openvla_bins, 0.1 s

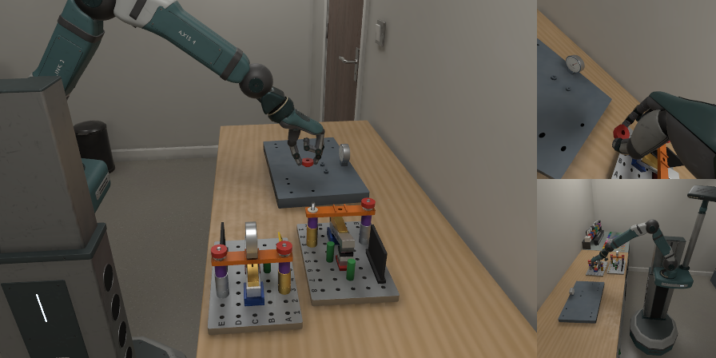R 96 -48 1043, 5 88 47, 100 -6 0, 12, tips 15 28 124, 15 66 125, 7 45 64. Base. Camera 596, -2 -89 -46

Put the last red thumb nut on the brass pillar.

128 132 110 128 135 132 0 128 128 128 128 128 128 128 128 128 128 128 128
